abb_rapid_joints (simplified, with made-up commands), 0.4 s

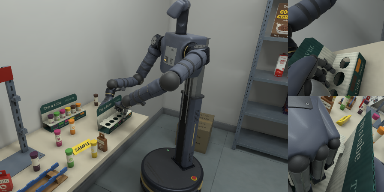R joints 21 15 -31 91 37 -65 -2, 523 -43 826, -12 17 -98, 81 58 0, 34, tips 14 13 124, 15 81 125, 7 43 75, -10 40 66, -21 39 59. L joints 78 29 -119 90 -31 22 83, 452 -7 848, 8 -26 -96, 20 95 -24, 54, tips 16 1 124, 15 -93 125, 6 -44 74, -10 -41 66, -21 -39 60. Torso joints 764. Base. Camera 888 1129 1502, -43 -82 -39, -89 45 4
T_ROB_R: MoveAbsJ [21.2,15.0,-31.4,90.8,37.3,-65.0,-2.4], v10, fine, tool0;
T_ROB_R: g_MoveTo 33.7;
T_ROB_R: Set_thumb [13.9,13.3,124.2];
T_ROB_R: Set_index [14.7,80.8,125.3];
T_ROB_R: Set_middle [6.5,43.1,74.5];
T_ROB_R: Set_ring [-9.6,39.8,65.8];
T_ROB_R: Set_little [-21.4,39.2,59.4];
T_ROB_L: MoveAbsJ [77.5,28.7,-119.0,89.6,-31.4,21.6,83.2], v10, fine, tool0;
T_ROB_L: g_MoveTo 54.3;
T_ROB_L: Set_thumb [15.6,0.9,124.1];
T_ROB_L: Set_index [14.9,-93.2,124.5];
T_ROB_L: Set_middle [6.1,-43.6,74.5];
T_ROB_L: Set_ring [-9.9,-40.6,66.3];
T_ROB_L: Set_little [-21.0,-39.3,59.7];
Set_torso [764.5];
Set_base [0.0,0.0,0.0];

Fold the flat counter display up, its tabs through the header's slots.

T_ROB_R: MoveAbsJ [21.0,14.7,-31.6,90.9,36.7,-64.9,-1.9], v20, fine, tool0;
T_ROB_R: g_MoveTo 32.3;
T_ROB_R: Set_thumb [15.3,13.7,124.3];
T_ROB_R: Set_index [14.9,80.6,125.4];
T_ROB_R: Set_middle [6.6,43.2,73.8];
T_ROB_R: Set_ring [-9.7,39.9,65.4];
T_ROB_R: Set_little [-21.1,39.3,59.1];
T_ROB_L: MoveAbsJ [77.2,28.4,-118.8,89.1,-31.4,21.7,83.0], v10, fine, tool0;
T_ROB_L: g_MoveTo 52.2;
T_ROB_L: Set_thumb [14.1,-1.5,125.2];
T_ROB_L: Set_index [14.8,-92.2,125.5];
T_ROB_L: Set_middle [6.1,-42.9,74.5];
T_ROB_L: Set_ring [-10.0,-40.8,65.4];
T_ROB_L: Set_little [-21.4,-39.2,59.0];
